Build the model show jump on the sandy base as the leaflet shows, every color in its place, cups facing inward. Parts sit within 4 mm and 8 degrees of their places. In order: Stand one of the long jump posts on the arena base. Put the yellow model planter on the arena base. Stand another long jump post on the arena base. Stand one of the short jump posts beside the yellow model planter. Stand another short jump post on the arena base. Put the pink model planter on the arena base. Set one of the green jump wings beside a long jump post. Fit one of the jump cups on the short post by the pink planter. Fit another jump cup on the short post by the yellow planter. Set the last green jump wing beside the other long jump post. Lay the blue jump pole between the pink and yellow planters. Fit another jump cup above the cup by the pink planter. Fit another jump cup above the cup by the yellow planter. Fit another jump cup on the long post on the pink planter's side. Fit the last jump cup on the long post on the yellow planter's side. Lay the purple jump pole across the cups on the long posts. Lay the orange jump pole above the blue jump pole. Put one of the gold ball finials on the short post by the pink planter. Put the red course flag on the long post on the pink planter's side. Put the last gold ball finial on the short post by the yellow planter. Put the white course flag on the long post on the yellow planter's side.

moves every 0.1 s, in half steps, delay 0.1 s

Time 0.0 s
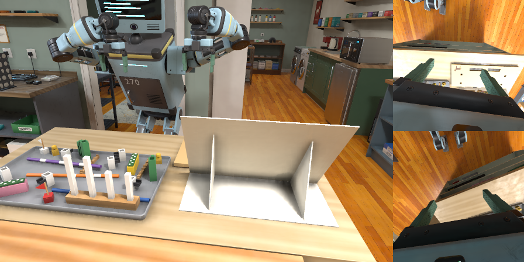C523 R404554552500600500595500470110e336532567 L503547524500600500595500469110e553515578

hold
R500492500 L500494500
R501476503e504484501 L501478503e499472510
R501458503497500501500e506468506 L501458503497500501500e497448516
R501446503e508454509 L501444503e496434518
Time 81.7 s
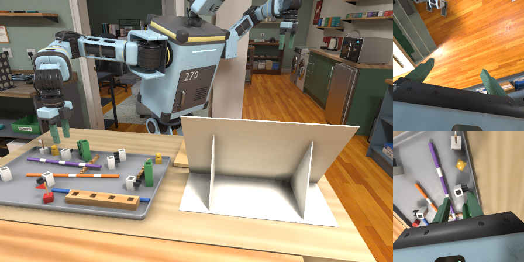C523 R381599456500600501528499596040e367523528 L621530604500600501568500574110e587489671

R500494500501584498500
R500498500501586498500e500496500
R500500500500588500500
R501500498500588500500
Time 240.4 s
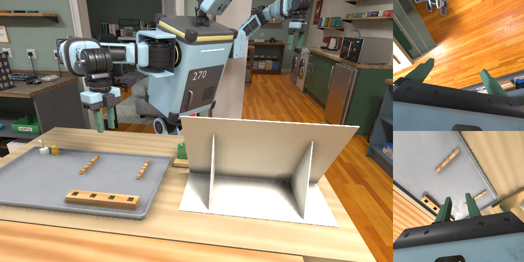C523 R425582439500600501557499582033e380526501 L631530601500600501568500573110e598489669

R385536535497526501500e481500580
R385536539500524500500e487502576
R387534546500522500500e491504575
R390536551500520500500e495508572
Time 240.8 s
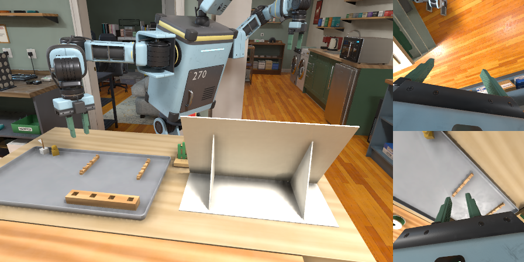C523 R404589444500600500570500572033e376527518 L631530601500600500568500573110e598489670

R392536558499518502500e498510569
R395534562499516502500e502510564
R417532552500512500500e504482544
R435528541500508500500e506436515
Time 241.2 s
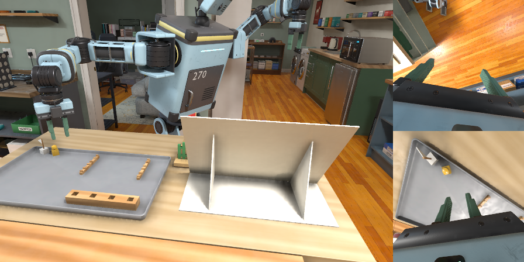C523 R380597455500600500579500561033e376529533 L631530601500600500568500573110e598489670

R455528527499506502500e507428492
R474534514e506456483
R492532506e502480482
R497518501e501486485
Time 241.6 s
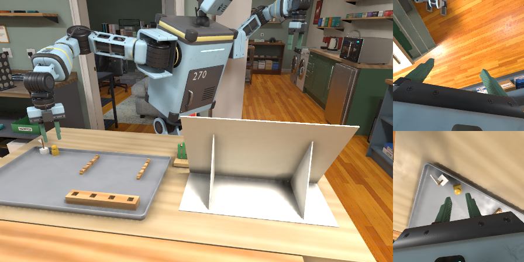C523 R367604463500600500583500556033e377518533 L631530601500600501568500573110e598489669

Re501488490
hold
R502500501
hold
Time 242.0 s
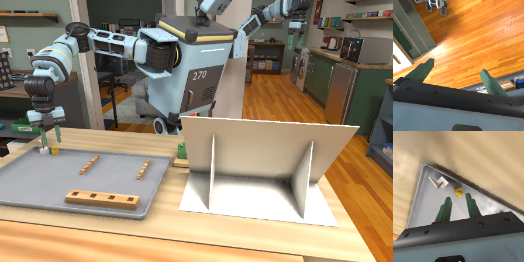C523 R366607464500600500583500556033e377515531 L631530601500600501568500573110e598489669

hold
R500502500500500500504
R501506498503496499500
R503514497503494499500
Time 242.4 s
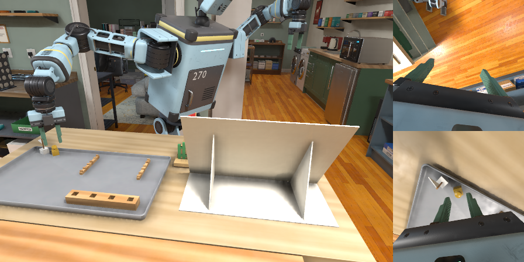C523 R367607464500600500583500556037e377515531 L631530601500600501568500573110e598489670

R503522497
R501526498500498500500e499502483
R501526498e501496479
R500526500e500498481
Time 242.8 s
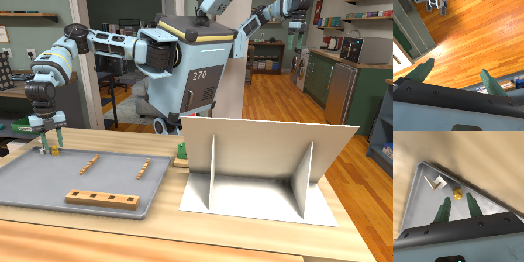C523 R367612463500600501581499558037e377517528 L631530601500600501568500573110e598489669

R500526500e501504485
R499524502
R500518500
R500510500
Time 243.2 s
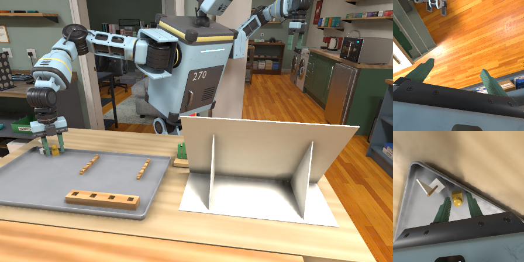C523 R367617463501600501581499558037e377517525 L631530601500600501568500573110e598489669

R500504500
hold
R500500500500500500463
hold
hold
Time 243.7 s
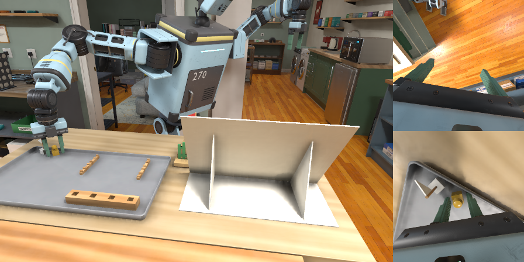C523 R367618463500600501581499558037e377518525 L631530601500600501568500573110e598489669

hold
hold
hold
R500482500
R503462499
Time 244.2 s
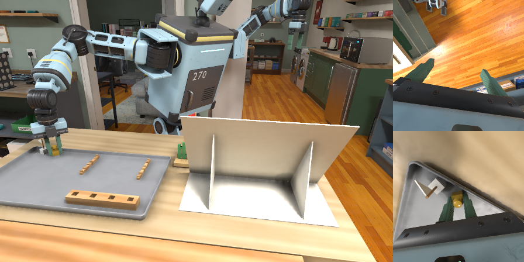C523 R367618463500600501581499558022e377518525 L631530601500600501568500573110e598489669

R516450491
R537446479500498500500
R568448462500496500500
R594454447500494500500
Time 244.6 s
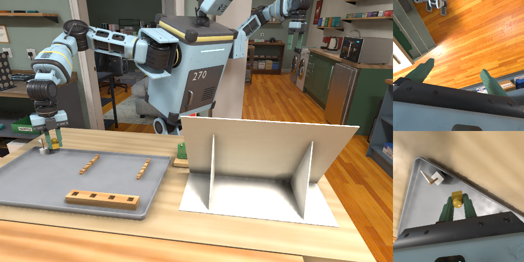C523 R371608461500600501581500559022e378512526 L631530601500600501568500573110e598489669

R608458442501492498500e507482454
R615458442501490498500e508490450
R615460446500490500500e510494446
R616460451500488500500
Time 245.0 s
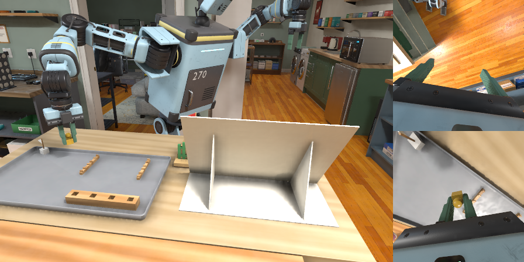C523 R393599450500600501578499563022e380507517 L631530601500600501568500573110e598489669

R619458454499488497500
R620460456501488498500
R621460461500488500500
R620460464500486500500e523524425
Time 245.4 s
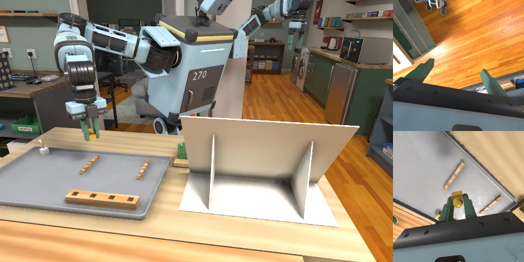C523 R418590440500600501572499570022e384507503 L631530601500600501568500573110e598489669

R623460468501486498500e526536422
R623460472501486498500e535540417
R624460477500484500500e542544413
R625460481500484500500e552556410
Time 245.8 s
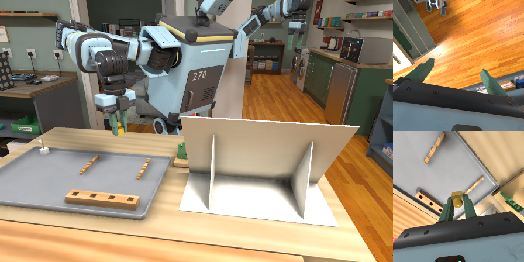C523 R444581433500600501564499577022e390513486 L631530601500600501568500573110e598489669

R625462485500484500500
R624462489500484500500
R627462494500484500500
R625466498500484500500
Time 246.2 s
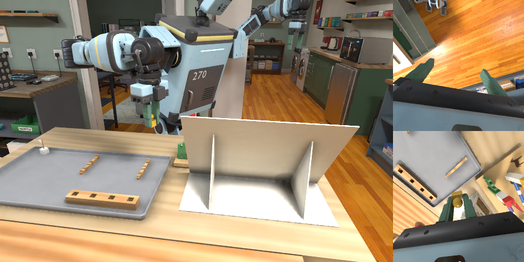C523 R471572430500600501554499584022e404527466 L631530601500600501568500573110e598489669

R628476503500482500500
R632486509501482498500e622530444
R633500513500484500500e612498457
R631506517498484499500e604476468
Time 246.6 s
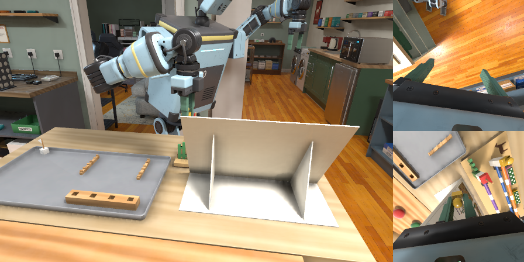C523 R498567431500600502543499590022e430540451 L631530601500600501568500573110e598489669

R630512523498484499500e603470476
R629512525499484497500e604476485
R630514529501484498500e615492492
R628514535501486498500e618502502
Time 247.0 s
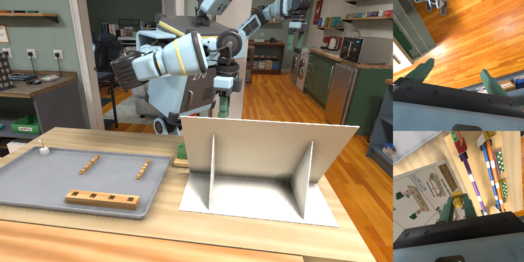C523 R526568436499600501532500595022e453534446 L631530601500600501568500573110e598489669

R626514539500486500500e614504511
R625514542500488500500e618500521
R623516548501488498500
R622516550499488497500
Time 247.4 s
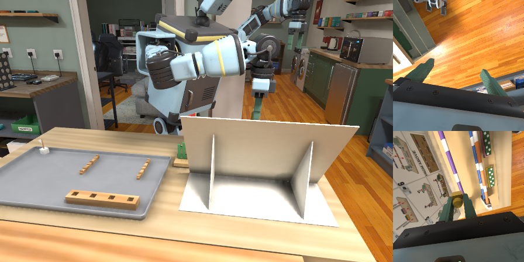C523 R554571444499600501522499597022e479534448 L631530601500600501568500573110e598489669

R619526553499490497500
R615534554500492500500
R600540549500494500500
R580542540499494497500
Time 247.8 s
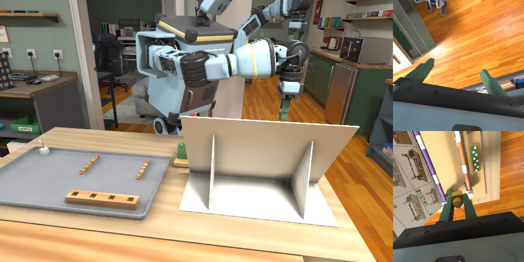C523 R579576455499600501515499599022e504535459 L631530601500600501568500573110e598489669

R547546524
R518544510
R504532501e502508501
R500516500
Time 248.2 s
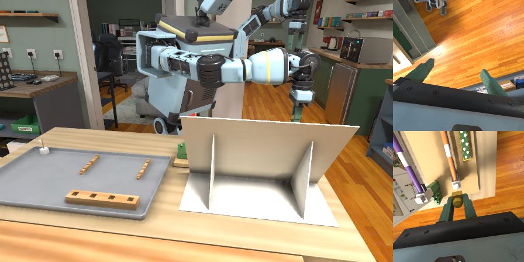C523 R591585461500600500512500599022e514538466 L631530601500600501568500573110e598489669

R501504498
hold
hold
hold
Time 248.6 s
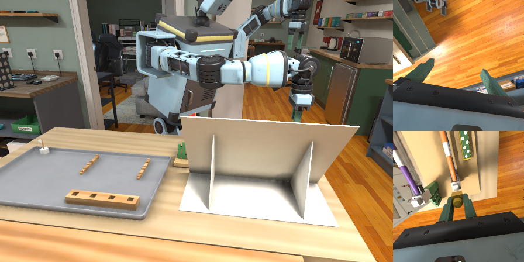C523 R591587461500600500512500599022e514538466 L631530601500600501568500573110e598489670

hold
R494500500
R487502500499500502500
R483506501
R484510499
R490512499
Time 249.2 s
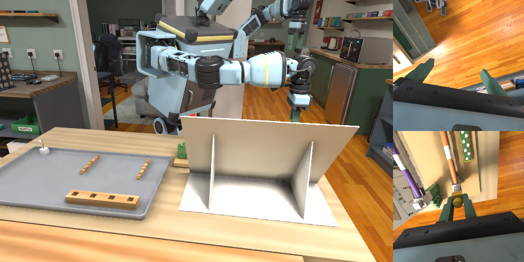C523 R589587462499600500512500599022e512539465 L631530601500600501568500573110e598489670

R496514501
R497518501
R498520499
R501520498
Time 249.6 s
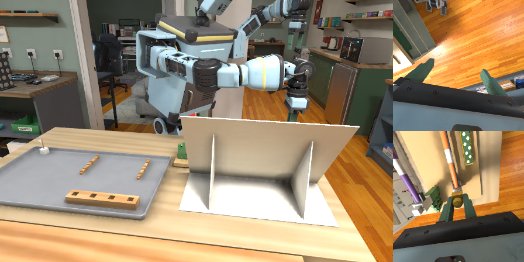C523 R587590462499600500512500599022e511541464 L631530601500600501568500573110e598489670

R501516498
R500510500
hold
R500502500
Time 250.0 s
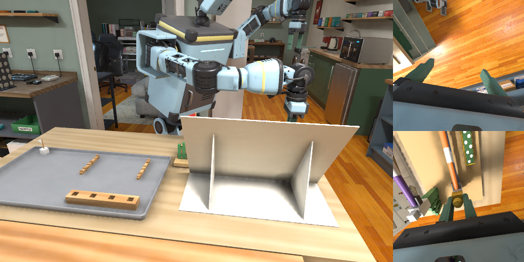C523 R587594461499600500512500599022e510543464 L631530601500600501568500573110e598489669

hold
hold
R500500500500500500517
hold
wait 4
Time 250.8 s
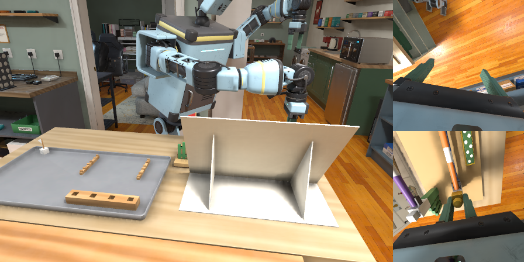C523 R587594461499600500512500599026e510543464 L631530601500600501568500573110e598489669

hold
hold
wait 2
R500478500
R498452499
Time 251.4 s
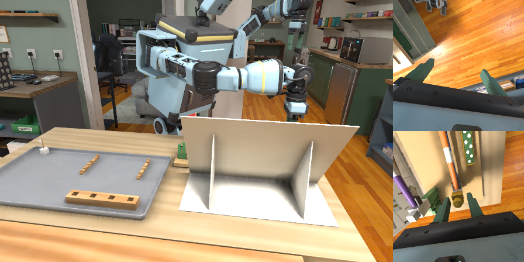C523 R587594461499600500512500599039e510543464 L631530601500600501568500573110e598489669

R494434498
R483434494500504500500
R453446478500512500500
R417464459502522501490e422490448
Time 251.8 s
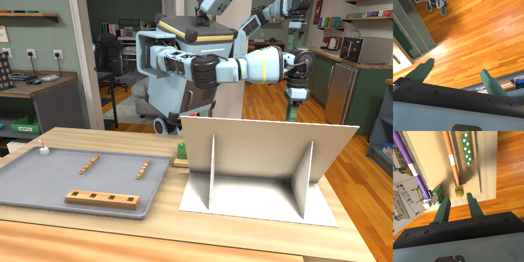C523 R584580460499600500515500599039e509537462 L631530601500600500568500573110e598489670

R389484448502530501500e395500441
R377492446500536500500e381506447
R372498448500542500500e375510458
R371502452502546501500e374510468
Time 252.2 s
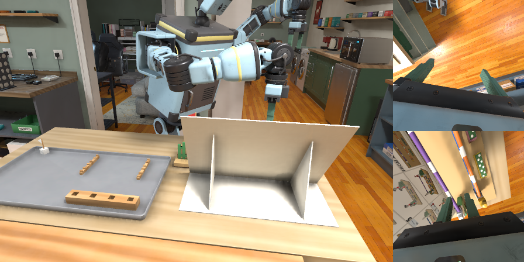C523 R561577449500600500537500593029e489537451 L631530601500600500568500573110e598489670

R371502456502550501500e377506477
R372502459502552501500e377502488
R377500465502554501500
R376500468502556501500
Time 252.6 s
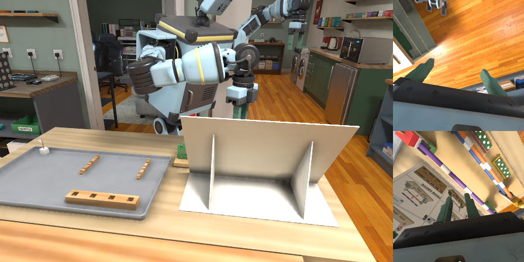C523 R533577440500600501569499573029e462538446 L631530601500600500568500573110e598489670

R377502475501556503500
R377502477501558503500
R378500480500560500500
R379500484500562500500
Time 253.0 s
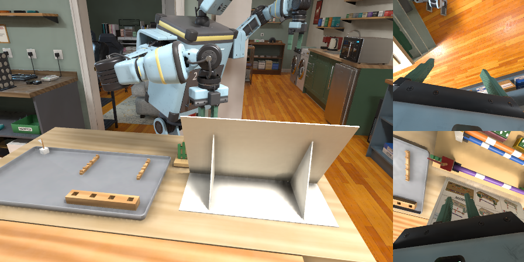C523 R507577434500600501593499538029e436537449 L631530601500600500568500573110e598489670

R381500489502562501500
R382502492502562501500
R381504496499562502500
R380508499499564502500
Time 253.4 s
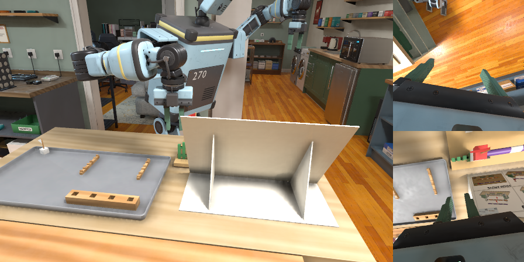C523 R482577432501600501600499492029e413533459 L631530601500600500568500573110e598489670

R381514502502564501500e420472574
R384518507502562501500e429474577
R385520510500562500500e434476583
R384520513499560502500
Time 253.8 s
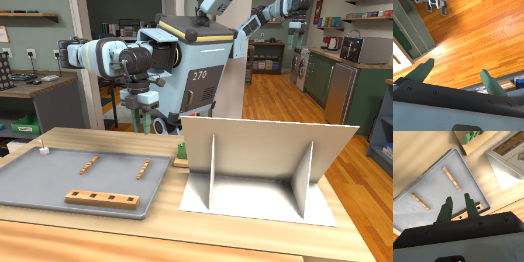C523 R456581432501600502585500447029e395526475 L631530601500600501568500573110e598489670

R382518517500560500500
R380520523500560500500
R382520525499560502500e465480585
R381520527501558503500e471486581
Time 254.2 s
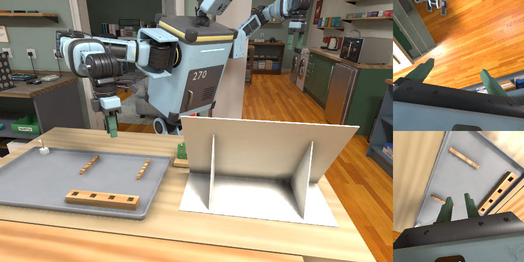C523 R431585436501600501553500415029e384520494 L631530601500600500568500573110e598489670

R382520532500556500500e477488581
R378518537500556500500e481488580
R378520543500554500500e485492575
R379518546499552502500e488496572
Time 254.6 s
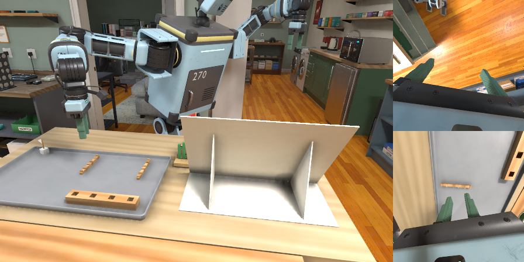C523 R405589443501600501512501401029e379517511 L631530601500600501568500573110e598489669

R380520550501548503500e492500567
R376520553502546501500e496502562
R375520557500542500500e499504559
R378520562499538502500e499510552
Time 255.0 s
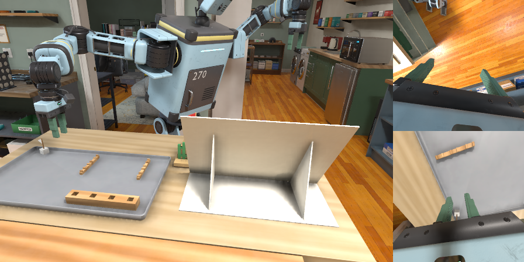C523 R379593454501600501477501403029e377517526 L631530601500600501568500573110e598489670

R389526560499532502500e499512542
R406534553500526500500e501500522
R440544535502516501500e501500503
R471546516501508503500e499502489
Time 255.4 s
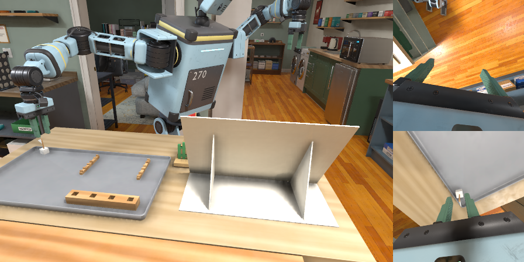C523 R356600465501600501456501410029e377519534 L631530601500600501568500573110e598489670

R493534502e499498485
R498518499e500490487
R500506500e500492494
hold
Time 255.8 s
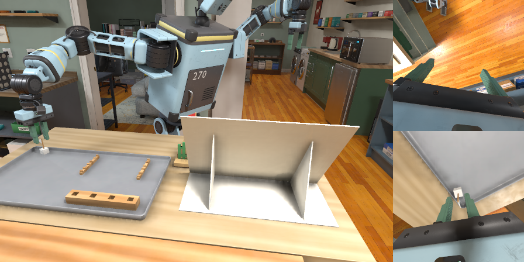C523 R354606466501600501454501411029e377518532 L631530601500600500568500573110e598489670

hold
hold
hold
R506514496e501494490
R509526492498500499500e503492480
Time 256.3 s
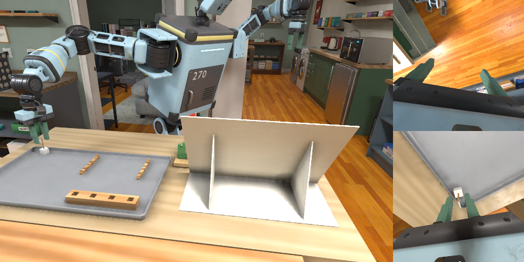C523 R354606466500600501454501411029e376518532 L631530601500600501568500573110e598489670

R506530494e500498481
R501528498
R499526502
R500524500
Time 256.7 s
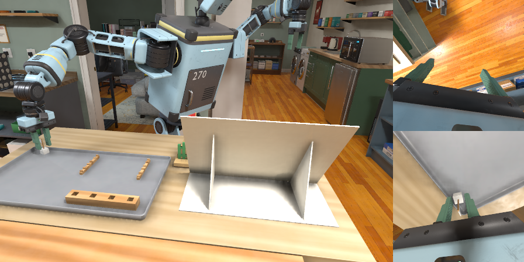C523 R356613465501600500454501411029e377518528 L631530601500600500568500573110e598489670

R500522500
R500520500
R500518500
R500522500500498500471
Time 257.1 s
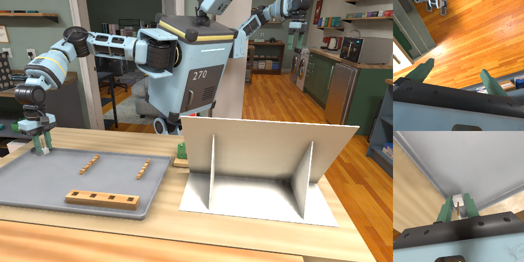C523 R356615465500600500454500411029e376520527 L632530602500600500568500573110e598489670

hold
hold
hold
hold
